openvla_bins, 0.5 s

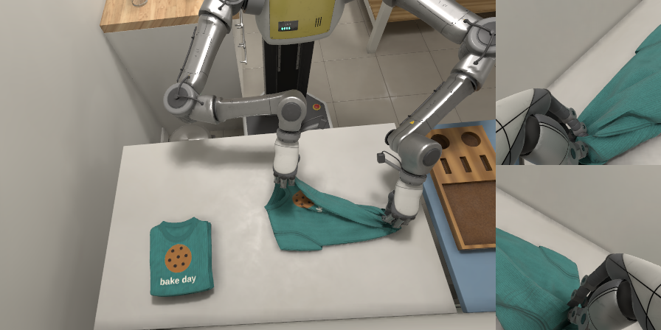R 125 40 897, 8 44 89, -21 88 -42, 0, tips 19 50 132, 25 61 136, 6 57 134, -11 53 132. L 433 150 900, 8 44 89, 16 -89 42, 0, tips 19 -52 131, 27 -63 136, 6 -61 134, -11 -56 131. Base. Camera 938, -8 -44 -89

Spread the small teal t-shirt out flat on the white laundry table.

125 153 167 128 128 128 0 128 128 128 128 128 128 128 128 128 128 128 128 128 128 128 128 128 128 0 128 128 128 128 128 128 128 128 128 128 128 128 128 128 128
